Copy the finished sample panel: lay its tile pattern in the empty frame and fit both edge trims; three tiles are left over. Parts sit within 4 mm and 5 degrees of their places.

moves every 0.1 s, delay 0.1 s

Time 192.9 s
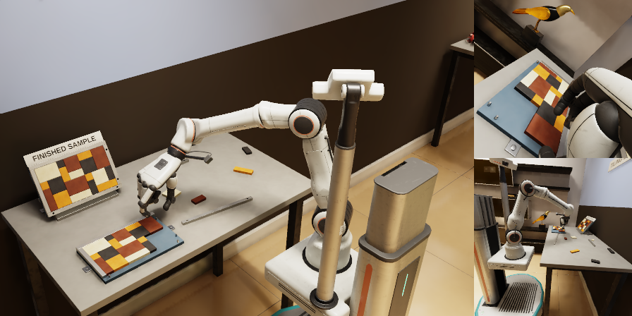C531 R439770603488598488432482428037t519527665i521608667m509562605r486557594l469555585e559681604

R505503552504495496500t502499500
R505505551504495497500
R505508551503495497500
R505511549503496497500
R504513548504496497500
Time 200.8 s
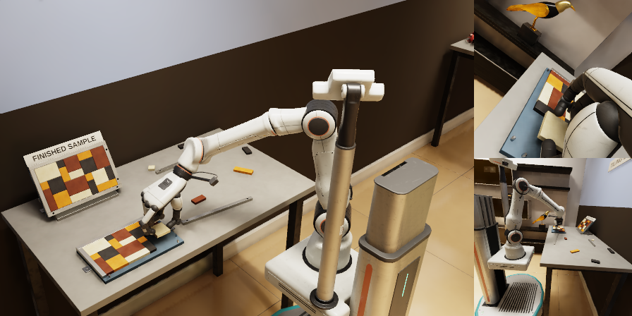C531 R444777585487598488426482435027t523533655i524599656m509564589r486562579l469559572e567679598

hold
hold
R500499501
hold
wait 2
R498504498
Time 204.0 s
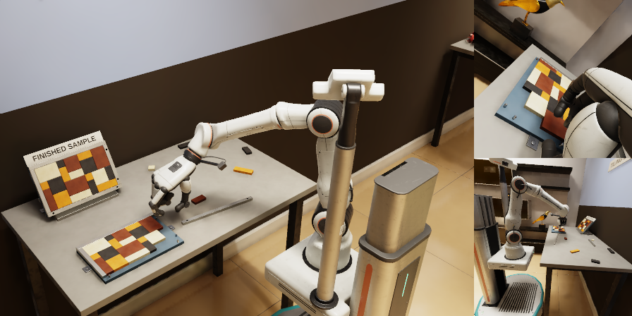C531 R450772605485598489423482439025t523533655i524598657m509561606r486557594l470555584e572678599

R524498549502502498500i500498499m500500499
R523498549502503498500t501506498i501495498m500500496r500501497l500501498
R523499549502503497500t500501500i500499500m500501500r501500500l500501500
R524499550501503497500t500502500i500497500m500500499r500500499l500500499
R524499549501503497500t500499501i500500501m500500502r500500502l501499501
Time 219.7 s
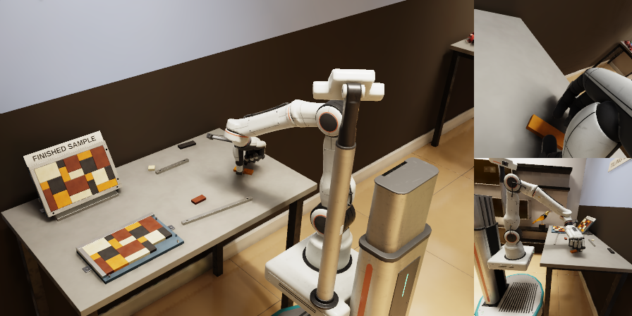C531 R513785693502600505534495594017t524539655i524594657m509562606r486557594l470555584e579677599

R501507500t500505500i500495500
R501503500i500495500
Rt500498500i501495500
Ri501495500
Rt500499499i500499499
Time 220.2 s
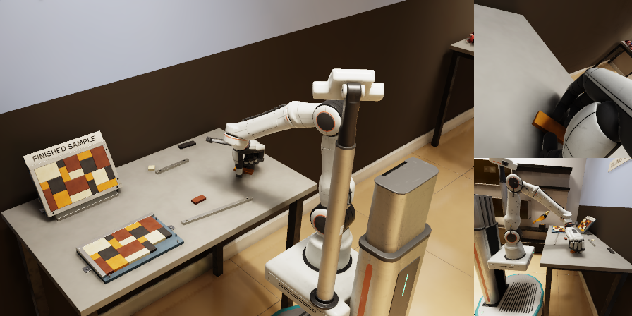C531 R513788694502600505534495594011t524543655i525589657m509562606r486557594l470555584e578677600

Rt500505499i500496498m500500498r500500498l501501499
Rt501510497i501492496m500499495r500500496l501501496
Rt501512496i502490495r500500496
Rm500500495r500500496l501501496
Rm500500495r500500496l501501497
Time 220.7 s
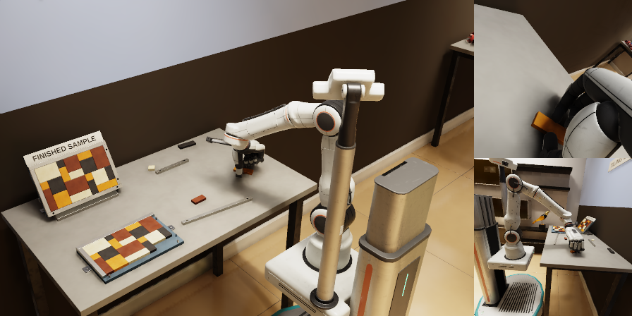C531 R513788694502600505534495594008t524544654i525585656m509561601r486557590l470556581e578677600

Ri501491496m500500496r500500496l500501497
Rm500500496r499501496l500500497
Rm500500496r499501496l500501497
Rm500500496r500501496l500501497
Rm500501496r500501496l500501497
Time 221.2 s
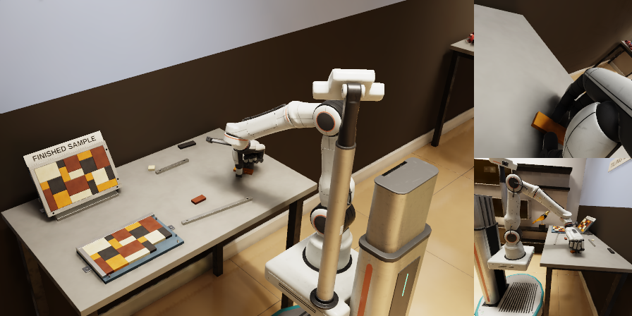C531 R513788694502600505534495594008t524544654i525585656m509561594r486558584l470558576e578677600

R501495499
R500488498500499500500m500502498r499502498l500501498
R497478493500498500500
R493472484501496500500
R486477469502492500500r500502499
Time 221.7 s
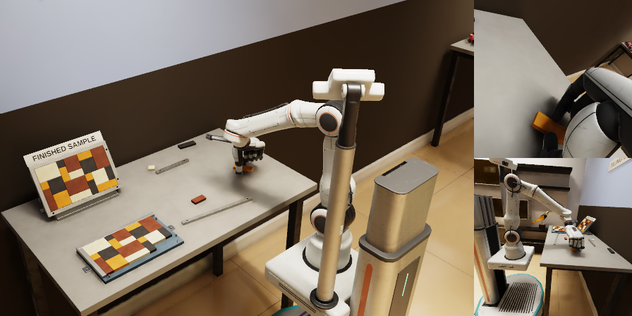C531 R513784693502600505533495594009t524544654i525585656m509563590r486559580l469559572e580677598

R480488457502489499500
R477494451501488499500
R477494451501487500500
R477495450501487500500
R476496450501487500500
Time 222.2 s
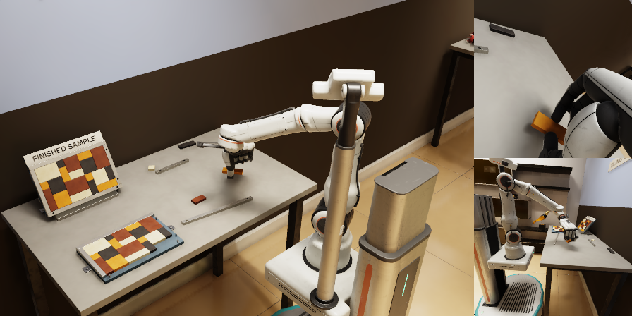C531 R501775670501599511513489599009t524544654i525585656m509563589r486561579l469559572e590677592

R476498450500487500500
R477498450500487500500
R477499451500487501500
R477500451500487501500
R477500450500487501500
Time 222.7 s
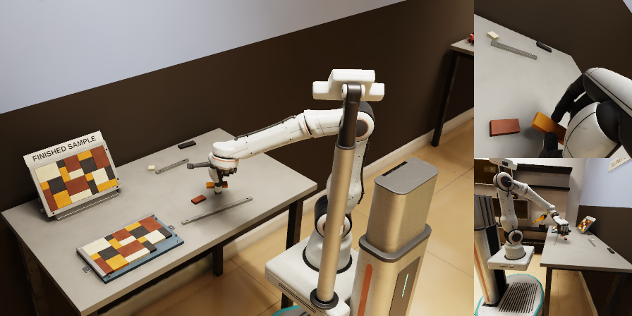C531 R486773643499599515489485598009t524544654i525585656m509563589r486561579l469559572e593677593

R476501449500486501500
R477502450500486501500
R477503451500487501500
R477503451500487501500
R477503451500487501500
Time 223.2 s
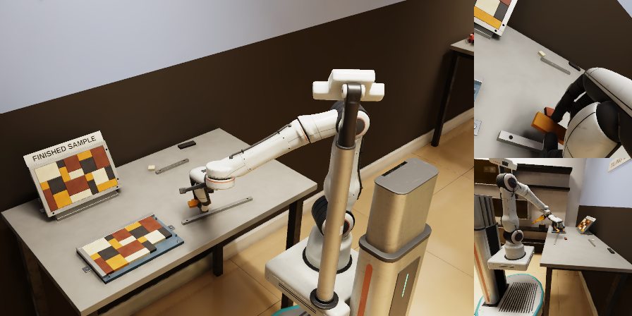C531 R472774616494598518466481592009t524544654i525585656m509563589r486561579l469559572e587677594

R477504450501486501500
R477505451501486502500
R477505451500487502500
R478504454500488502500
R482504463500489501500
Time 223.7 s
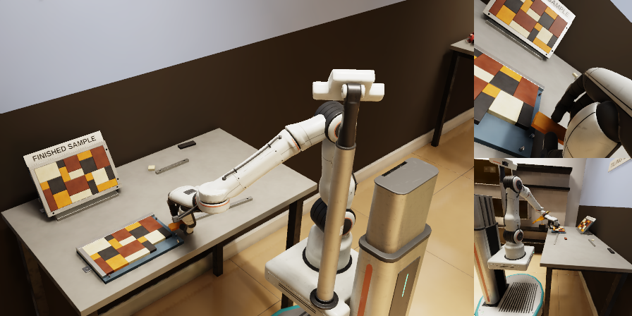C531 R458776589488597520445477580009t524544654i525585656m509563589r486561579l469559572e576677590

R488503474499492501500
R494501486
hold
R500500500
hold
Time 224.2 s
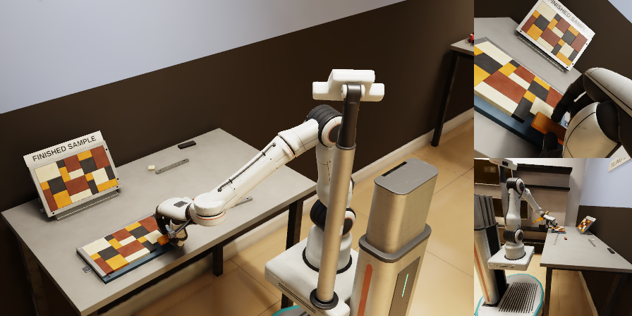C531 R452778577485597519437476573009t524544654i525585656m509563589r486561579l469559572e571678586

hold
hold
hold
R500500501500499500500
hold
hold
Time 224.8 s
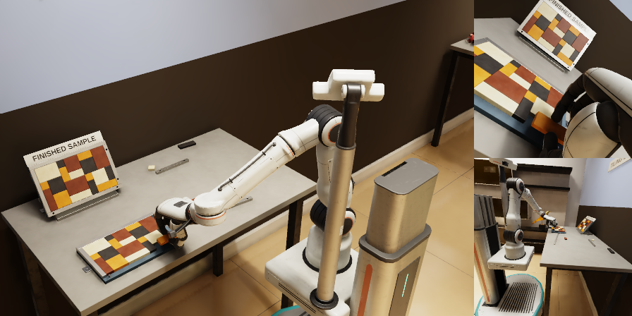C531 R452778577484597518436476573009t524544654i525585656m509563589r486561579l469559572e571678587

R501499501
hold
R498502502
R494506504
R493510504
R496511503
R498508500
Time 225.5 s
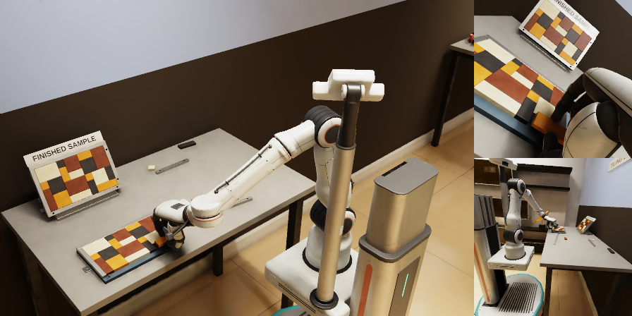C531 R449782579485597518436476573009t524544654i525585656m509563589r486561579l469559572e568679586

R498504498
R498501497t501505498i501495498
R498499498t501500500i500499500
Rt500499500i500501500
Rt501499500i500502500
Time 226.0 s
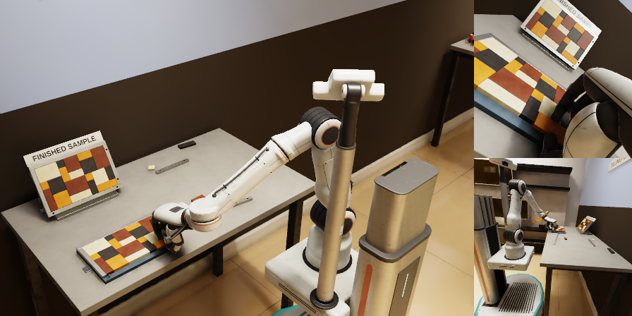C531 R448783578484597518436476573010t524543655i525585656m509563589r486561579l469559572e566679585

Rt500497500i499505500m500499502r500499502l500499502
R501499501t500498500i499505500m500499508l501496504
R500498502m500499508r500497508l500499506
R499499503m500500509r500498506l502497506
R498499503t500501500m500500508r500496506l501499507
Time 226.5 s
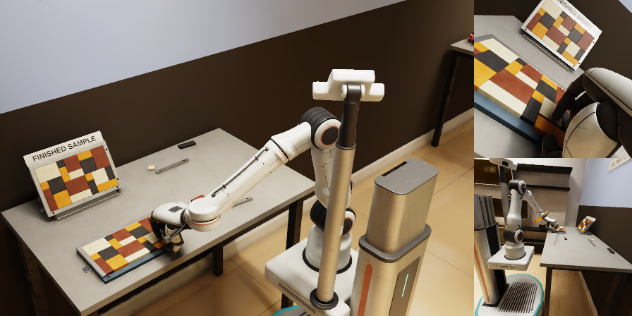C531 R447783578484597518436476573014t524541654i525591656m509562597r486558585l469557577e566679585

R498499503r500498505l501499506
R499499503r500500503
R500500502r500500502
Rr500501502
Rr500501502
hold
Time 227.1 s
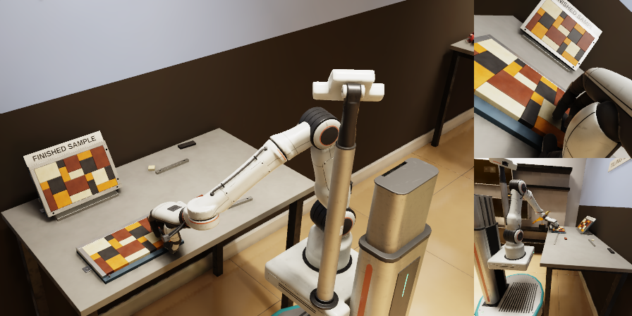C531 R447783579484597518436476573014t524541655i524591656m509562604r486557592l470555584e565679585

R501495500
R501487500
R501480508m499500501r500500501
R500477524t500503499i500497499m499500500r500500499l500500499
R498480539499500499500t500502500i500498500m500500501r500500501l500500501
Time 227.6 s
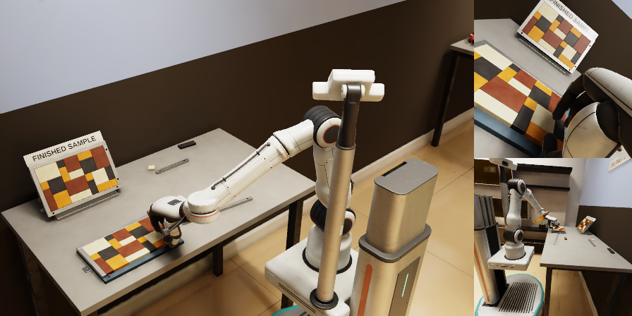C531 R447777581484597518436476573013t524542654i524591656m509562605r486557593l470555584e568679586

R497487550498500498500t500502500i500498500r499500500l501500500
R496492555498500498500t501505498i501495498m500500497r500501497l501501497
R497495555t500499500i500499500m500500501r500500501l501500500
R497495556499501500500t500503499i500497499m500500499r500500499l500500499
R497496556499501499500t500499501i500501501m500500502r500500502l500499502
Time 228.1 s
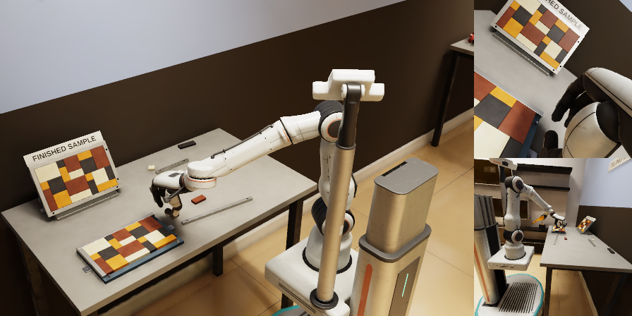C531 R446772609487598515435481573008t525545653i525588656m509561604r486557593l470556583e575677592

R496496555499501499500t500502500i500498500m500501500r499500500l500500501
R496497555t500499501i500501501m500500502r500500501
R497499555500501499500t500499501r500500501
R497500555499501499500
R496501555499500499500
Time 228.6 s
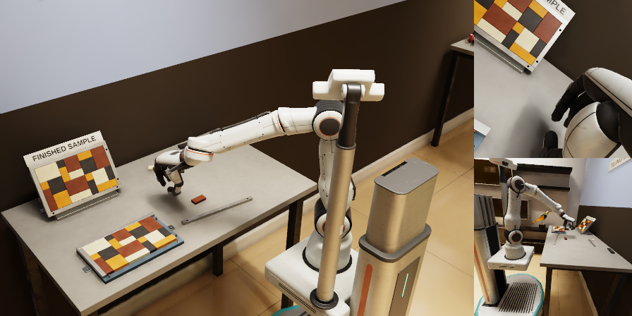C531 R444771639491599511435486575008t524546654i525588656m509561605r486557594l470556584e574677595

R496503556
R497506555500501499500
R497508555499501499500
R497509554
R497511554500501500500
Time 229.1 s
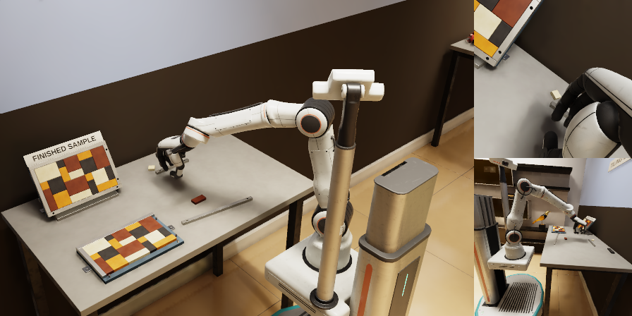C531 R443774670493599507435490575008t524545655i525588656m509561605r486557594l470556584e564680603

R496513553500501499500
R496514551499500499500
R497513546
R499510535500501500500
R499506521
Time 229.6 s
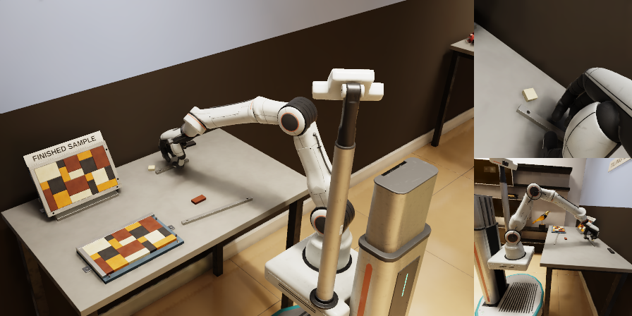C531 R442782697496600505435494575008t524545655i525588656m509561605r486557594l470556584e553686616

R500502509
hold
hold
hold
hold
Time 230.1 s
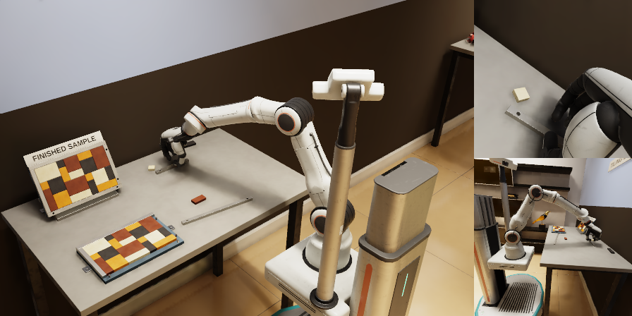C531 R442783701496600505435493576008t524545655i525588656m509561605r486557594l470556584e551687619

hold
R501499498
hold
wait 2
R499503499
R498508497
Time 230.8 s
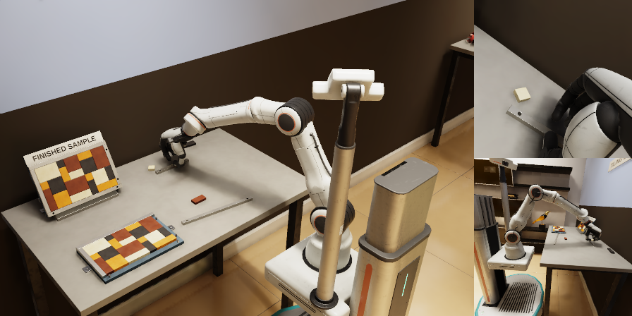C531 R442783700496600505435493576008t524545655i525588656m509561605r486557594l470556584e551687618

R498510498
R500509499t500503500i500497500
R501505499t500505500i500495500
R501502500
R501500500t500503500i501495500
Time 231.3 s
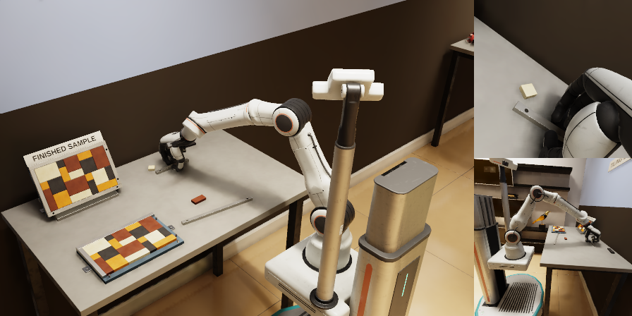C531 R441788700496600505435493576006t525547655i525587657m509561605r486557594l470556584e549688619

Rt500502500i501495500
Rt500502500i500499500
Rt500501498i500498498m500501499r500500499
R501499500t501506496i501493496m500500496r500500496l500500497
Rt501511494i502488494m500499495l501500496
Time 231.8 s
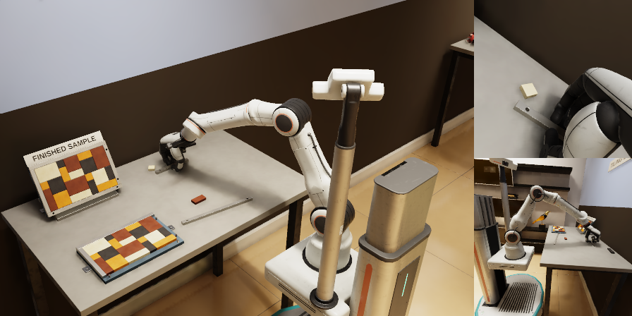C531 R441788700496600505435493576000t525550654i526582656m509562605r486557593l470556584e549688619

Rt501511495m500500495r500500496l501501496
Rt501513495i502488495m500500495r500500496l501501496
Rm500500496r500500496
Ri502488494m500500496r500501496l501501497
Rm500500496r500501496l500501497
